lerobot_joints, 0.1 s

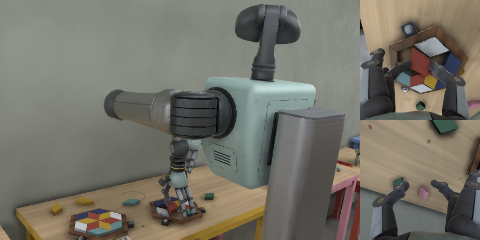R joints 100 40 -121 85 -66 10 15, 586 -302 109, 0 0 -100, -50 87 0, 46, tips 0 -33 145, 23 100 131, 0 31 147, -23 101 131. L joints 85 2 -109 98 -72 -7 10, 405 -45 47, 0 1 -100, 100 8 0, 34, tips 0 28 144, 23 -79 145, 0 -24 146, -23 -79 145. Torso joints 836. Base. Camera -505 818 646, 72 -67 -20, -67 -74 10
{"right_j1.pos": 100.3, "right_j2.pos": 39.6, "right_j3.pos": -120.9, "right_j4.pos": 84.6, "right_j5.pos": -66.3, "right_j6.pos": 9.8, "right_j7.pos": 15.2, "right_grip.pos": 37, "right_thumb_x.pos": 0.0, "right_thumb_y.pos": -32.8, "right_thumb_z.pos": 144.9, "right_index_x.pos": 23.0, "right_index_y.pos": 100.5, "right_index_z.pos": 131.1, "right_middle_x.pos": 0.0, "right_middle_y.pos": 31.2, "right_middle_z.pos": 146.8, "right_ring_x.pos": -23.0, "right_ring_y.pos": 101.0, "right_ring_z.pos": 130.7, "left_j1.pos": 85.2, "left_j2.pos": 2.3, "left_j3.pos": -109.3, "left_j4.pos": 97.8, "left_j5.pos": -71.6, "left_j6.pos": -7.3, "left_j7.pos": 9.7, "left_grip.pos": 27, "left_thumb_x.pos": 0.0, "left_thumb_y.pos": 27.7, "left_thumb_z.pos": 144.4, "left_index_x.pos": 23.0, "left_index_y.pos": -79.1, "left_index_z.pos": 144.9, "left_middle_x.pos": 0.0, "left_middle_y.pos": -24.3, "left_middle_z.pos": 146.5, "left_ring_x.pos": -23.0, "left_ring_y.pos": -79.1, "left_ring_z.pos": 144.9, "t1.pos": 836.4, "forward.pos": 0.0, "left.pos": 0.0, "turn_left.pos": 0.0}

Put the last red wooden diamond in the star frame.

{"right_j1.pos": 100.3, "right_j2.pos": 39.6, "right_j3.pos": -120.9, "right_j4.pos": 84.6, "right_j5.pos": -66.3, "right_j6.pos": 9.8, "right_j7.pos": 15.2, "right_grip.pos": 37, "right_thumb_x.pos": 0.0, "right_thumb_y.pos": -32.8, "right_thumb_z.pos": 145.0, "right_index_x.pos": 23.0, "right_index_y.pos": 103.1, "right_index_z.pos": 128.6, "right_middle_x.pos": 0.0, "right_middle_y.pos": 31.0, "right_middle_z.pos": 146.8, "right_ring_x.pos": -23.0, "right_ring_y.pos": 103.4, "right_ring_z.pos": 129.1, "left_j1.pos": 84.9, "left_j2.pos": 2.3, "left_j3.pos": -109.5, "left_j4.pos": 97.7, "left_j5.pos": -71.4, "left_j6.pos": -7.5, "left_j7.pos": 9.5, "left_grip.pos": 16, "left_thumb_x.pos": 0.0, "left_thumb_y.pos": 21.1, "left_thumb_z.pos": 142.9, "left_index_x.pos": 23.0, "left_index_y.pos": -79.9, "left_index_z.pos": 144.5, "left_middle_x.pos": 0.0, "left_middle_y.pos": -14.8, "left_middle_z.pos": 143.5, "left_ring_x.pos": -23.0, "left_ring_y.pos": -79.0, "left_ring_z.pos": 145.0, "t1.pos": 836.4, "forward.pos": 0.0, "left.pos": -0.1, "turn_left.pos": 0.0}
